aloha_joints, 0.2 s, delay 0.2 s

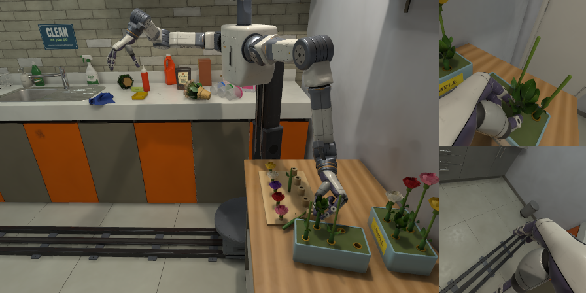R joints 91 30 -70 95 -120 93 -121, 617 -96 440, 0 0 -100, 100 0 0, 96, tips 15 -12 123, 21 106 124, 4 106 125, -13 107 122, -28 104 102. L joints -29 100 -66 86 -31 -49 -102, 199 802 118, 74 22 -64, 31 -95 3, 1, tips 15 -35 124, 16 -57 125, 7 -45 63, -10 -43 56, -22 -42 51. Torso joints 866. Camera 708 1281 670, -33 -83 -45, -92 38 -2
[-0.503, 1.754, -1.150, 1.502, -0.549, -0.851, -1.780, 0.01, 0.015, -0.035, 0.124, 0.016, -0.057, 0.125, 0.007, -0.045, 0.063, -0.010, -0.043, 0.056, -0.022, -0.042, 0.051, 1.597, 0.518, -1.217, 1.661, -2.097, 1.628, -2.111, 1.00, 0.015, -0.012, 0.123, 0.021, 0.106, 0.124, 0.004, 0.106, 0.125, -0.013, 0.107, 0.122, -0.028, 0.104, 0.102, 0.866]

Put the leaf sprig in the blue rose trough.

[-0.499, 1.720, -1.134, 1.477, -0.549, -0.845, -1.805, 0.00, 0.017, -0.047, 0.120, 0.018, -0.045, 0.121, 0.007, -0.045, 0.062, -0.010, -0.043, 0.055, -0.021, -0.042, 0.051, 1.597, 0.518, -1.217, 1.661, -2.097, 1.628, -2.111, 1.00, 0.015, -0.012, 0.123, 0.021, 0.106, 0.124, 0.004, 0.106, 0.125, -0.013, 0.107, 0.122, -0.028, 0.104, 0.102, 0.866]
